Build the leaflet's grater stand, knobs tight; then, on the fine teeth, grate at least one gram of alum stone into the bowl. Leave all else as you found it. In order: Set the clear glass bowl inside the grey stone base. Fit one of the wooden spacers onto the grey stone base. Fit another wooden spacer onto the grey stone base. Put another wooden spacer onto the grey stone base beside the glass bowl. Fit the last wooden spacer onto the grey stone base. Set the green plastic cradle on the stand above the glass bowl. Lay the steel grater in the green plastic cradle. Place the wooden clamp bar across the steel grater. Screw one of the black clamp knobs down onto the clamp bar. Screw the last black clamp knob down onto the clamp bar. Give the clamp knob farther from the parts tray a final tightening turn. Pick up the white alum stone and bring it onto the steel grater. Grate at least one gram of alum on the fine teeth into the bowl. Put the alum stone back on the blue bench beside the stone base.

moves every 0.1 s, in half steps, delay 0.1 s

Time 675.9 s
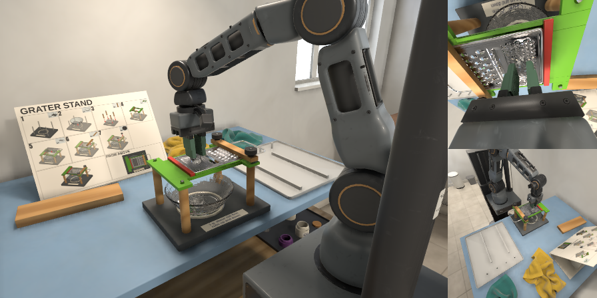C521 R481570420505600492419500442017e543492380

R512516507
R475516481
R490516492
R527518517
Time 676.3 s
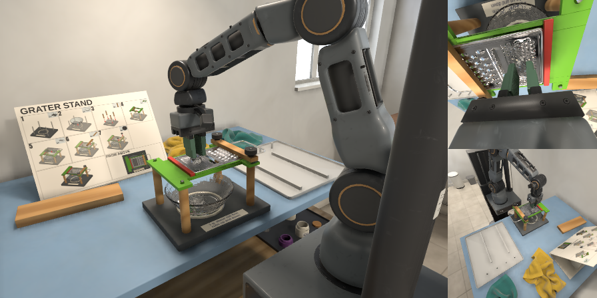C521 R482570421505600492419500442017e543492380

R512516507
R475518483
R490518494
R529518518
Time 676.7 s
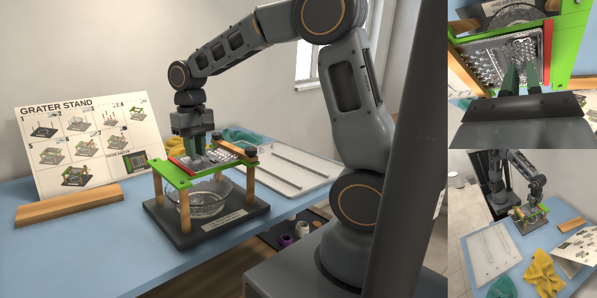C521 R481570420505600492419500442017e543492380

R512516507
R475516481
R490516492
R527518517
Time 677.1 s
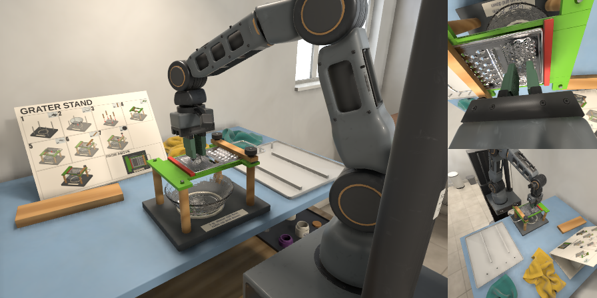C521 R481570421505600492419500442017e543492380

R512516507
R471516479
R461516470
hold
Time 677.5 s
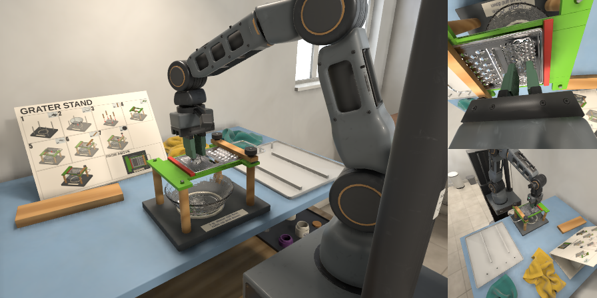C521 R480570420505600492419500442016e543492380

R496518496
hold
R496516496
hold
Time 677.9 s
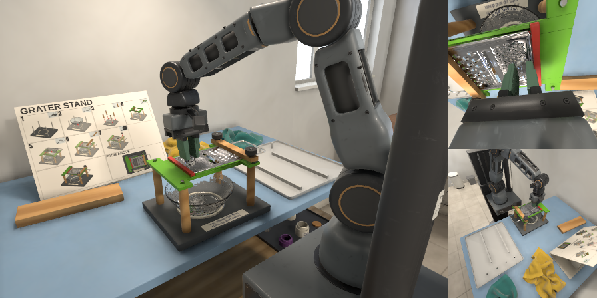C521 R478571419506600493419501442016e542492380

R500516500
R525516515496500500500
R548516532
R521516513496500498500
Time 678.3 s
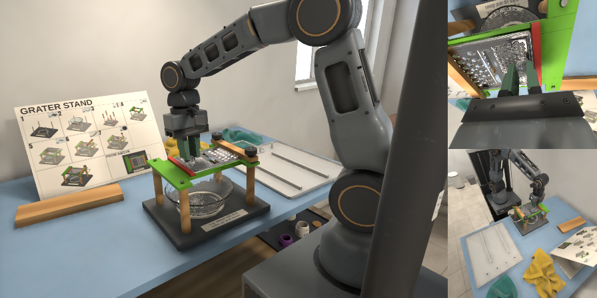C521 R479571419505600492419500442017e543492380

R473516481
R487516489
R527518517
R516518509
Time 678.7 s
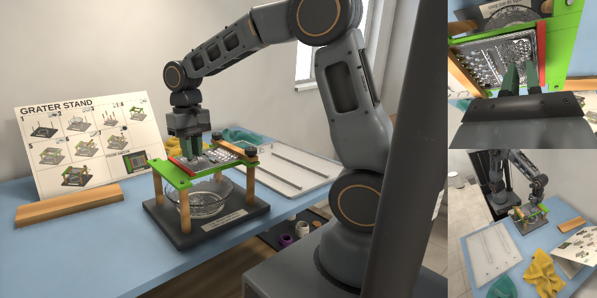C521 R480571420506599491419500442017e543492381

R475518483
R487516489
R527518517
R516516509
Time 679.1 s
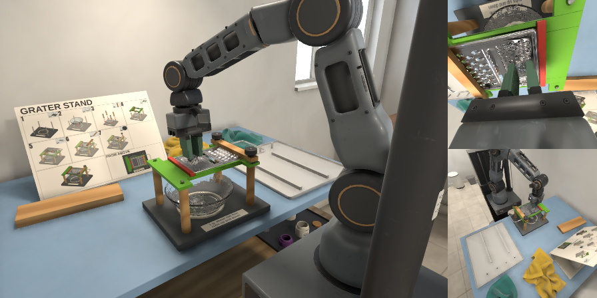C521 R480571420506599491419500442017e543492381

R475516481
R487516489
R527518517
R516518509
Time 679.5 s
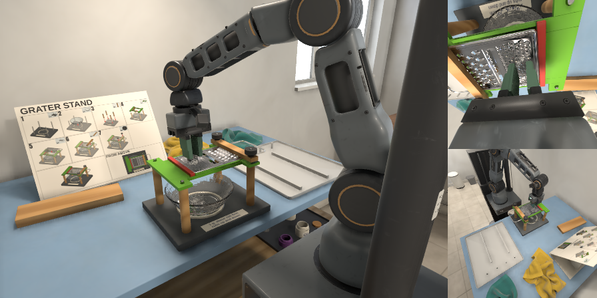C521 R480571420506599491419500442017e543492381

R477518481
R487516489
R525518517
R514516509
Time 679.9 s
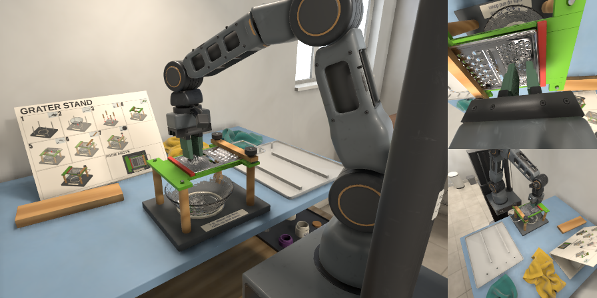C521 R480571420506599491419500442016e543492381

R477516481
R487516489
R527518517
R516516509
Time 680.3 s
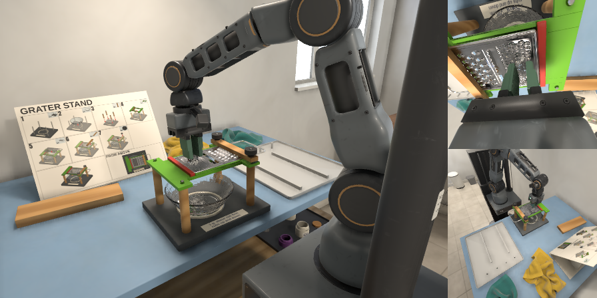C521 R480571420506599491419500442017e543492381

R475516483
R487516489
R527518517
R516516509
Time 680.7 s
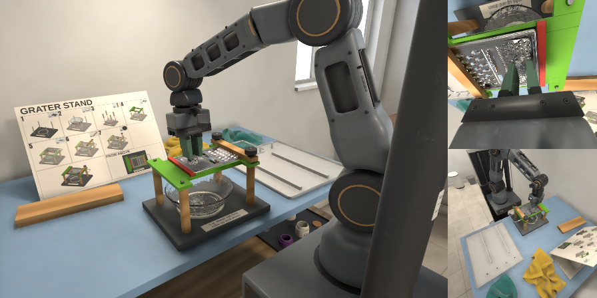C521 R480571420506599491419500442017e543492381

R477516483
R487516489
R527518517
R531518520
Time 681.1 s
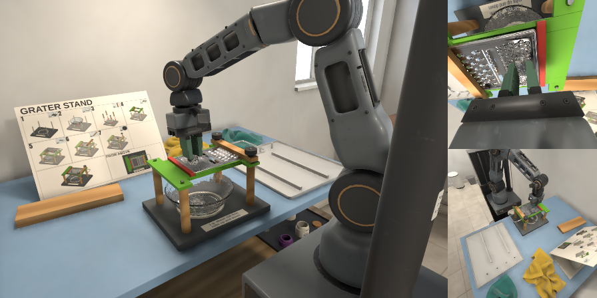C521 R480571420506599491419500442017e543492381

R512516507
R500516500
hold
R500500502500500500500
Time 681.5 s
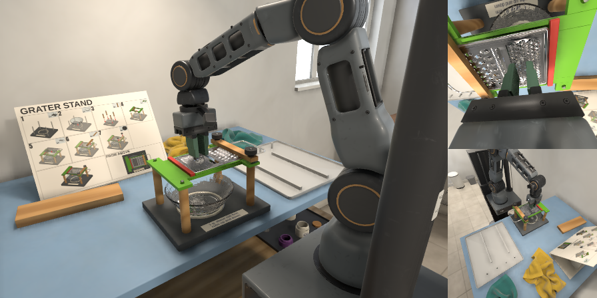C521 R483571422506599491419499442017e545492381

hold
hold
hold
hold
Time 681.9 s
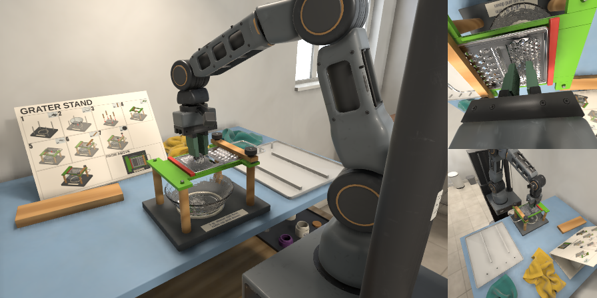C521 R483570423505599491419499442015e545492381

R510512505500500498500
R512520505
R485520487
R463520470498500496500
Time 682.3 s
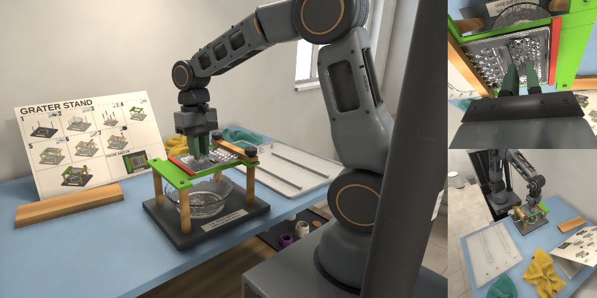C521 R484571423505599491419499442016e545492381

R489520489
R525520517
R510520505
R475520481
